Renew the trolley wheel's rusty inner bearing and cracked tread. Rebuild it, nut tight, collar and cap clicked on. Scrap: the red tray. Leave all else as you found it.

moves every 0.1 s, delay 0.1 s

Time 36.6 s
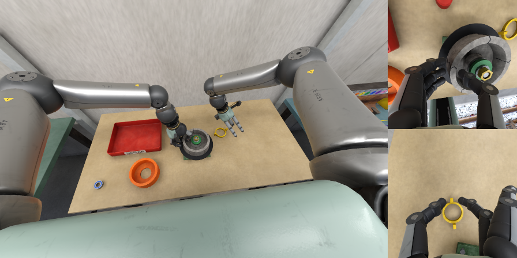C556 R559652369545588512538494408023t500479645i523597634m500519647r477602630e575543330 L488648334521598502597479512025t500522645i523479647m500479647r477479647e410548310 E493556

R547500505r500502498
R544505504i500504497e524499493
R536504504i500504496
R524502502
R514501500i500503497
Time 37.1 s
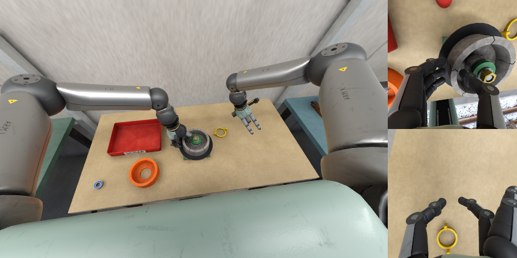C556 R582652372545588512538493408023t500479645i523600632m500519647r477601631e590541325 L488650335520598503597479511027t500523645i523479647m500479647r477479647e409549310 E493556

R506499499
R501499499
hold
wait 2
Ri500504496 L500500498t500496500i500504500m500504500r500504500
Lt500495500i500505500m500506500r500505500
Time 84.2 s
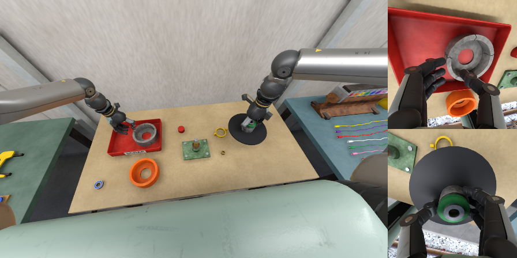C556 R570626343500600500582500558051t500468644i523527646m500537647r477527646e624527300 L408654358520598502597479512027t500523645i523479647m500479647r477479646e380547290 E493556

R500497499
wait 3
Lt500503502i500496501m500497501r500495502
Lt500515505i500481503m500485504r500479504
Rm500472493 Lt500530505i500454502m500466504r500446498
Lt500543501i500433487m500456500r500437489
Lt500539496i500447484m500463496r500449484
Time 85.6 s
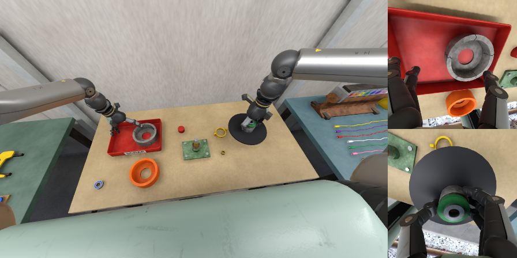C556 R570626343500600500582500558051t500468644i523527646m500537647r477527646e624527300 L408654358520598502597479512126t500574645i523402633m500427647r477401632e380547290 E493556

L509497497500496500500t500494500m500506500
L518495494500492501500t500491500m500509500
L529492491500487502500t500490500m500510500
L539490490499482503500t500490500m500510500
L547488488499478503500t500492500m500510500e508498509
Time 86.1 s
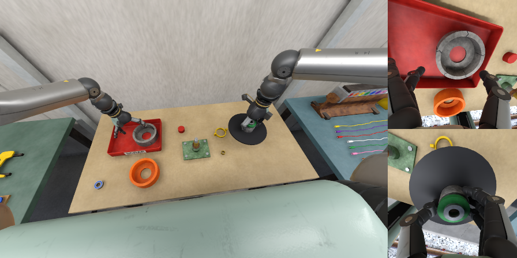C556 R570626343500600500582500558051t500468644i523527646m500537647r477527646e624527300 L418651355518598505594481527108t500564645i523397629m500438647r477398629e380547289 E493556

L551488488499477502500t500494500m500511500e512498512
L551488488498477502500t500494500m500511500
L551488487498476503500t500494499m500510499
L550488487498476503500t500493499m500510499
L551487488497476502500t500492500m500511500
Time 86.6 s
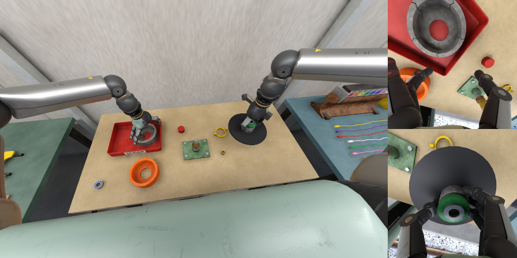C556 R570626343500600500582500558051t500468644i523527646m500537647r477527646e624527300 L449644349508599509571488569080t500553645i523397629m500456646r477398629e389546299 E493556

L550487488497477501500t500491500m500511500
L551488488497476501500t500491500m500510500e541492526
Re498499502 L551488487497476502500t500491500m500505500e548479525
L550487487497476502500t500492500m500504500e551471522
L550488487497476501500t500491500e551476517
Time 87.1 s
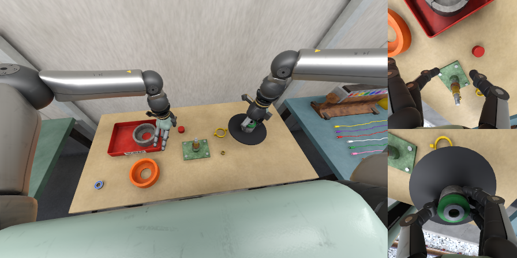C556 R570626343500600500582500558051t500468644i523527646m500537647r477527646e624527300 L477638343502600506534494594057t500542645i523397629m500468646r477398629e413539311 E493556

L550488488497476501500t500498500m500501500e551480513
L550489488497476500500t500490498i500503502m500517496r500501502e554485510
L546496489497478500500t500499500i500501500m500501500r500500501e548493507
L539508490497481500500t500496500i500499499m500497501e541506505
L525521493498487499500
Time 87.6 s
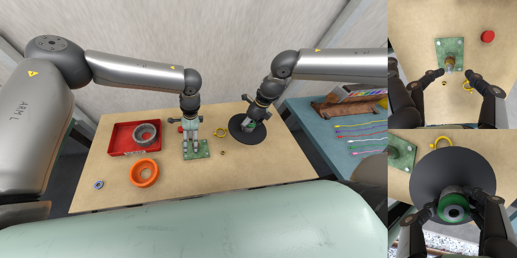C556 R570627343500600500582500558051t500468644i523527646m500537647r477527646e623527300 L501635338499600501497499600042t500535645i523399630m500475645r477397629e435533316 E493556

L511530496
L500533499r500499499
L498532499t500499500
L499525498r500498498
L499518498
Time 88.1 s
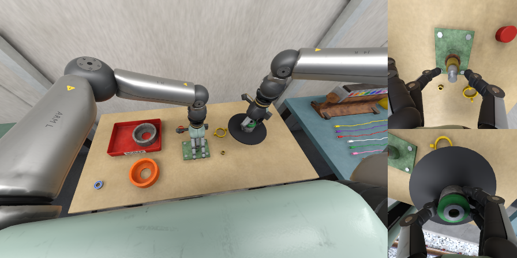C556 R570626343500600500582500558051t500468644i523527646m500537647r477527646e623527300 L506651336500600500489500599046t500533645i523397629m500470647r477399631e443543317 E493556

L499509498
hold
hold
L499499499
hold
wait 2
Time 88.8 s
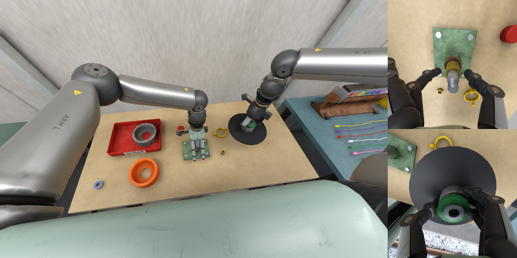C556 R570626343500600500582500558051t500468644i523527646m500537647r477527646e623527300 L505655336500600500489500599046t500533645i523397629m500470647r477399631e444547317 E493556

hold
L498499499
L497499498500499500500
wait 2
L499499499
hold
Lt500497500m500504500r500498498
Lt500493500m500507500
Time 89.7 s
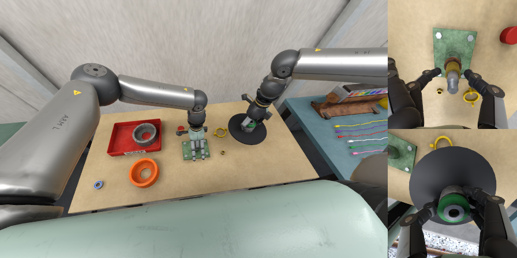C556 R570626343500600500582500558051t500468644i523527646m500537647r477527646e623527300 L505655336500600500488500599046t500533645i523397629m500470647r477399631e443547317 E493556

Lt500490500m500510500
Rt500534487m500472492 Lt500489500m500505500
Lt500495500m500505500
Lt500499500m500501500
Lt500496498i500502502m500508497r500499499
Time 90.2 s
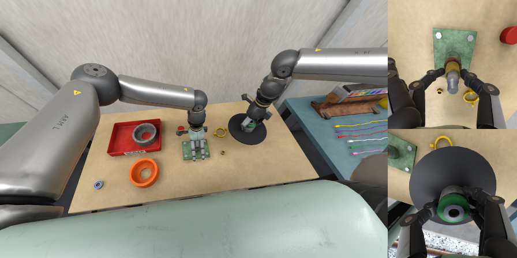C556 R570626343500600500582500558051t500468644i523526646m500536647r477527646e623527300 L505655336500600500488500599028t500523645i523397629m500478647r477400631e443547317 E493556

Lt500491497i500506505m500515495r500502501
Lt500487496i500506505m500519493r500505504
Lt500488496i500506505r500506505
L499496499t500487496i500506505m500518494r500505503
L499492499i500506505m500518493r500503502
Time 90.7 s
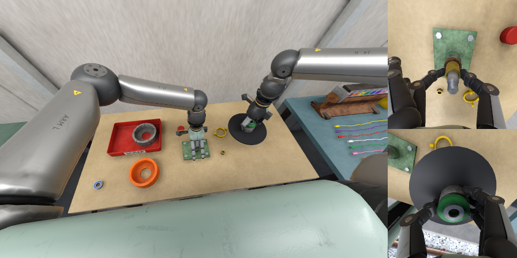C556 R570626343500600500582500558051t500468644i523526646m500536647r477527646e623527300 L505655336500600500488500599024t500522645i523404635m500481646r477408638e443547317 E493556

L499484498t500491497i500507505m500513496r500503502
L499475498t500495499i500506504m500508498r500506503
R499496498 L499466498t500494498i500503502m500509497r500504503
L499461498t500493498i500504502m500512496r500504502
L494467494t500491497m500514495r500503502e493478498
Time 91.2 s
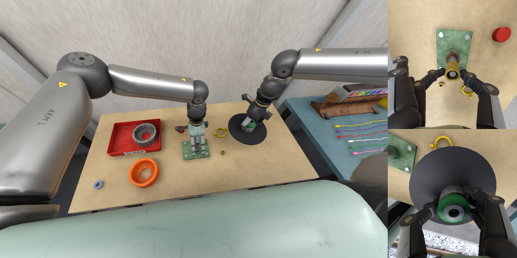C556 R570626343500600500582500558051t500468644i523526646m500536647r477527646e623527300 L505643336500600500488500599025t500522645i523411640m500480647r477413641e441541317 E493556

L485480487t500490497i500503502m500516495r500501500
L475500480t500489496i500504502m500517493r500501500
L470519476t500487496m500519493r500501500
L468530473i500502501r500503502
L469534473i500502501r500504502
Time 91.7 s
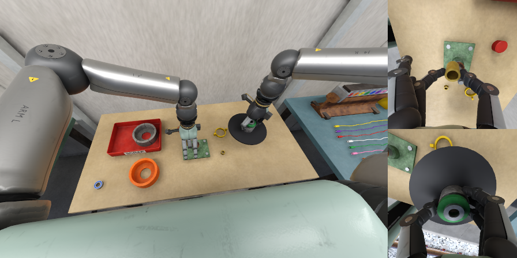C556 R570626343500600500582500558051t500468644i523526646m500536647r477527646e623527300 L494642328500600500488500599024t500522645i523418643m500481646r477417643e431536316 E493556

L470535474i500503501
L470534474
L471532475e480518494
L474528477t500488496i500502501r500501500
L479522482
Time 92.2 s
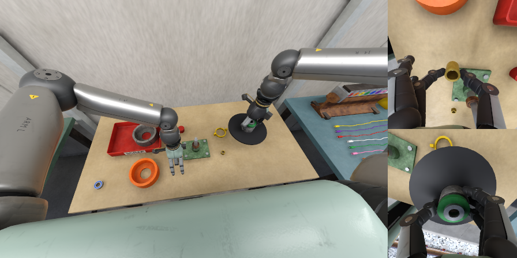C556 R570626343500600500582500558051t500468644i523526646m500536647r477527646e623527300 L478661314500600500488500599024t500522645i523421644m500480646r477421645e418548313 E493556

L487514488
L493507493
hold
hold
L499499498
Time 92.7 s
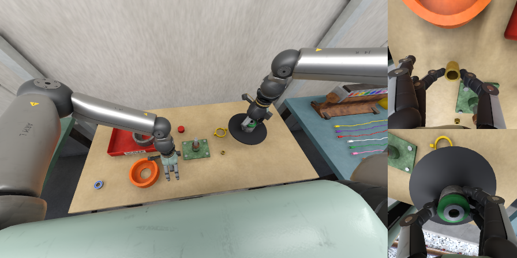C556 R570626343500600500582500558051t500468644i523526646m500536647r477527646e623527300 L473666310500600500488500599024t500522645i523422645m500480646r477422645e413552311 E493556

hold
hold
L499499499
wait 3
L499504499
L499509500
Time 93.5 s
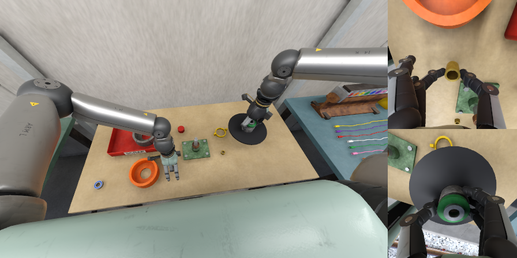C556 R570626343500600500582500558051t500468644i523526646m500536647r477527646e623527300 L473667310500600500488500599024t500522645i523422645m500480646r477422645e413552311 E493556

L499511499
L499511499
L500509499
L500506499
L499503498
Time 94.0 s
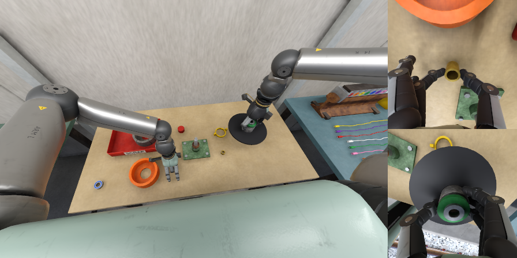C556 R570626343500600500582500558051t500468644i523526646m500536647r477527646e624527300 L473672310500600500488500599024t500522645i523422645m500480646r477422645e414557311 E493556

hold
hold
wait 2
Lt500494498m500510497
L499499499500501500500t500500499m500501500
Lt500501500m500499500
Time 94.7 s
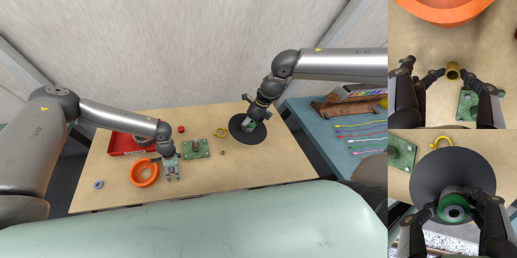C556 R570626343500600500582500558051t500468644i523526646m500536647r477527646e623527300 L473673310500600500488500599024t500522645i523422645m500480647r477422645e414557311 E493556

hold
Lt500501500m500499500
hold
Lt500505500i500498499m500495500r500498499
Lt500508500i500487493m500491500r500488493
Li500483490r500483491
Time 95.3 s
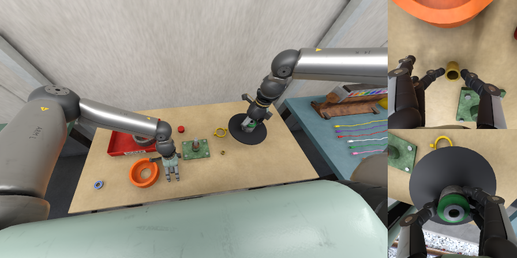C556 R570626343500600500582500558051t500468644i523526646m500536647r477527646e623527300 L473673310500600500489500599033t500526645i523421645m500476647r477420644e414557311 E493556

Li500484490r500484490
L500498499t500501500i500487491m500499500r500488491
L499494499t500503500i500491493m500497500r500492494
L499487499t500506500m500494500r500494495
L501476500
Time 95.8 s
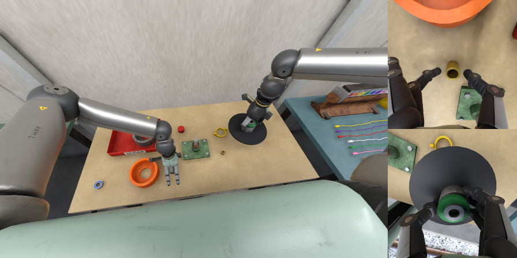C556 R570626343500600500582500558051t500468644i523526646m500536647r477527646e623527300 L473672310500600500489500599046t500533645i523400631m500469647r477399631e414557311 E493556

L504466503e502475503
Re498498502 L513461511i500499499
L524461519
L531463525
L532467526500499500500
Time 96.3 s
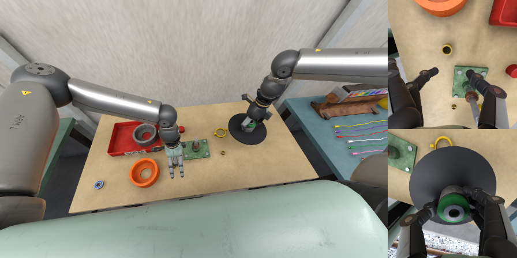C556 R570626343500600500582500558051t500468644i523526646m500536647r477527646e624527300 L482653317500600500489500599055t500537645i523398629m500464647r477397629e417544313 E493556

L533467527
L533469527
L534473527
L534480527
L523502518
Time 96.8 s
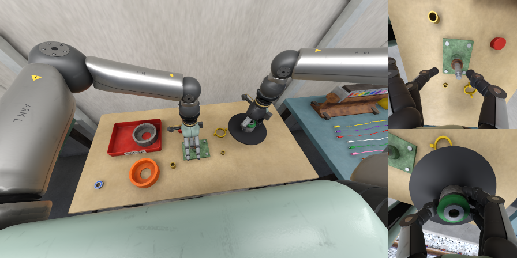C556 R570626343500600500582500558051t500468644i523526646m500536647r477527646e623527300 L501637333500600500488500599055t500537645i523398629m500464647r477397629e433535316 E493556

L509525507
L501537501
L498537499
L498535498
L499531499
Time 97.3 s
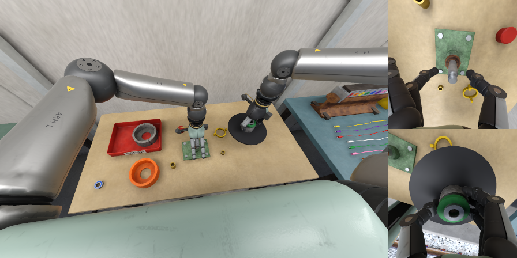C556 R570626343500600500582500558051t500468644i523526646m500536647r477527646e623527300 L505652336500600499488501599055t500537645i523398629m500464647r477397629e443544317 E493556

L500524498
L500515498
L499506498
L498501499
hold
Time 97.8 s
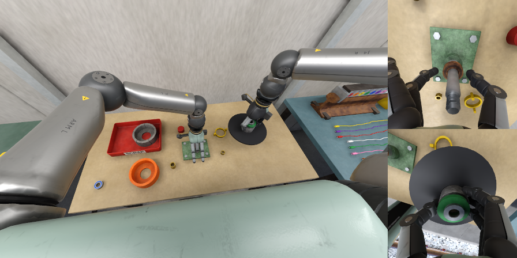C556 R570626343500600500582500558051t500468644i523526646m500536647r477527646e623527300 L505662336500600500488500599055t500537645i523398629m500464647r477397629e444551316 E493556

Rt500534488m500472491r500483495
hold
hold
Lt500497500m500503500
Lt500493500m500507500
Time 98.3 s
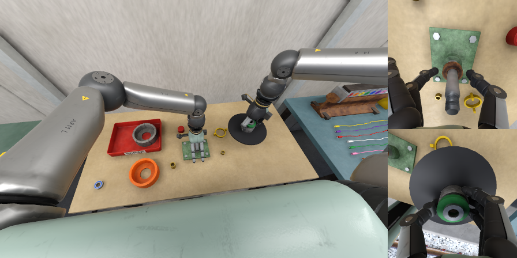C556 R570626343500600500582500558051t500467644i523526646m500536646r477527646e623527300 L505662336500600500488500599055t500537645i523398629m500464647r477397629e444551317 E493556

Lt500490500m500510500
Lt500498500m500503500
Lt500494499i500502502m500509498r500503502
Lt500498500i500500499m500503500r500499500
Lm500501500r500499499
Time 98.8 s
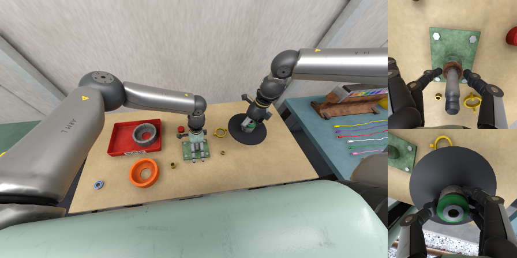C556 R570626343500600500582500558051t500467644i523526646m500536646r477527646e623527300 L505662336500600500488500599039t500530645i523398630m500473646r477399630e444551317 E493556

Lt500496499i500501500m500507498r500499500
Lt500490498i500503502m500515496r500504504
Lt500487496i500504504m500520493r500506505
L499497498i500505504m500519494r500506505
L499492499t500486496i500506505m500520494r500506505
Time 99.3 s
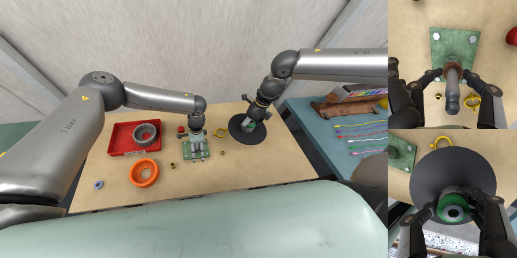C556 R570626343500600500582500558051t500467644i523526646m500536646r477527646e623527300 L505662336500600500488500599036t500529645i523402633m500475646r477403634e444551317 E493556

L499484499i500506505r500506505e501487501
L499476498i500507504r500507505e500482502
L499467498t500487497i500507504
L498461499i500507504
L496460499i500505503r500503502
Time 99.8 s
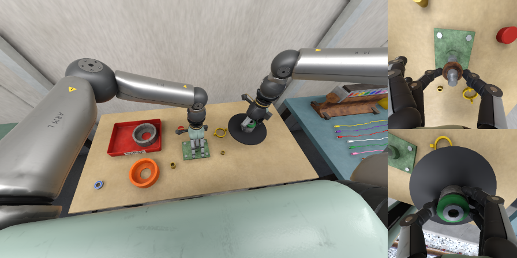C556 R570626343500600500582500558051t500467644i523526646m500536646r477527646e623527300 L505647336500600500488500599036t500528645i523412639m500474646r477411640e442541317 E493556

L491462500i500505503r500504502
L480470502i500505503
L463487506
L451500509i500505503r500504502
L447508509
